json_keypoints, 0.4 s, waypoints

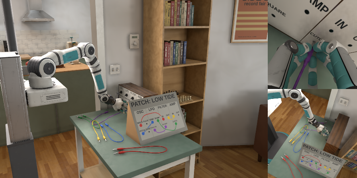R 721 239 72, 82 -1 -57, -18 -95 -25, 17, tips 0 -16 147, 15 -5 146, 10 13 147, -10 15 148, -17 -7 147. Base. Camera -113 -1311 735, 48 83 -27, 86 -50 -1
{"arm": {"points": [621.8, 239.7, 139.4, 724.2, 256.7, 76.3, 717.4, 221.1, 66.8], "thumb": [0.0, -15.8, 146.8], "index": [15.1, -5.0, 146.2], "middle": [9.6, 12.9, 146.9], "ring": [-10.1, 15.3, 147.5], "little": [-17.0, -6.5, 147.4]}, "base": [0.0, 0.0, 0.000]}

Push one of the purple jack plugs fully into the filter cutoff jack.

{"arm": {"points": [626.3, 240.1, 139.5, 728.9, 256.9, 76.8, 722.2, 221.8, 67.4], "thumb": [0.0, -16.0, 146.9], "index": [15.0, -5.0, 146.2], "middle": [9.6, 13.2, 146.4], "ring": [-13.1, -11.8, 134.5], "little": [-2.0, 16.5, 133.4]}, "base": [0.1, 0.0, 0.000]}
